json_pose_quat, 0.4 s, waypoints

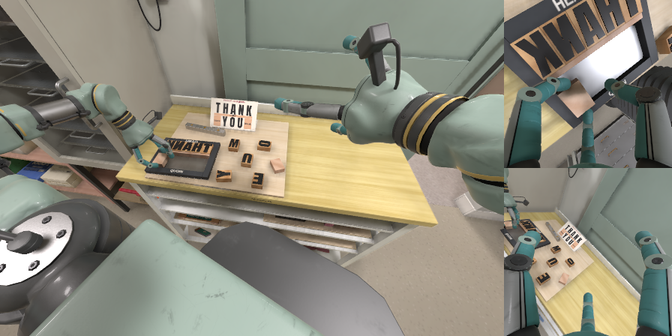R 413 81 379, 60 74 -29, 78 -63 0, 142, tips 0 -82 147, 71 41 147, -71 41 147. L 325 549 56, 15 -36 -92, 33 -86 39, 58, tips 0 37 147, 33 -19 147, -32 -19 147. Base. Camera 91 41 544, 55 32 -77, 50 -87 0
{"right": {"position": [0.413, 0.081, 0.379], "rotation": [0.255, -0.726, -0.345, -0.537], "gripper": 0.142, "thumb": [0.000, -0.082, 0.147], "index": [0.071, 0.041, 0.147], "middle": [-0.071, 0.041, 0.147]}, "left": {"position": [0.325, 0.549, 0.056], "rotation": [0.193, 0.964, 0.181, 0.039], "gripper": 0.058, "thumb": [0.000, 0.037, 0.147], "index": [0.033, -0.019, 0.147], "middle": [-0.032, -0.019, 0.147]}, "base": [0.000, 0.000, 0.000]}

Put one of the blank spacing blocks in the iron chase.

{"left": {"position": [0.323, 0.551, 0.054], "gripper": 0.043, "index": [0.025, -0.018, 0.146], "middle": [-0.024, -0.017, 0.145]}}
